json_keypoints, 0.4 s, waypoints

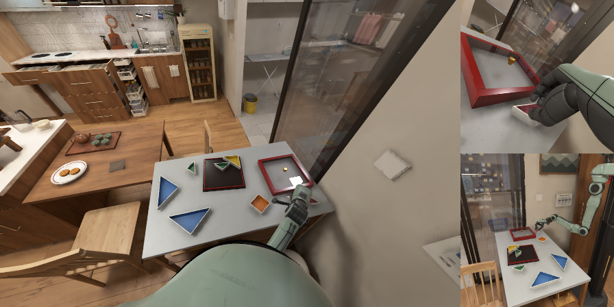R 582 -258 71, 31 -14 -94, 84 -41 34, 13, tips 19 40 149, 30 73 150, 8 72 150, -13 49 79. Base. Camera 108 15 848, 68 14 -72, 20 -98 0
{"arm": {"points": [544.7, -240.8, 183.5, 568.1, -250.7, 65.1, 596.4, -264.6, 76.5], "thumb": [19.3, 40.0, 148.6], "index": [30.3, 72.6, 149.7], "middle": [8.3, 72.5, 150.0], "ring": [-13.4, 48.6, 79.3]}, "base": [0.0, 0.0, 0.000]}

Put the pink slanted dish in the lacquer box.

{"arm": {"points": [536.8, -257.7, 177.5, 561.1, -269.6, 59.4, 589.1, -284.6, 71.5], "thumb": [19.3, 39.5, 148.4], "index": [30.3, 72.7, 149.7], "middle": [8.2, 72.5, 150.0], "ring": [-13.4, 48.5, 79.4]}}
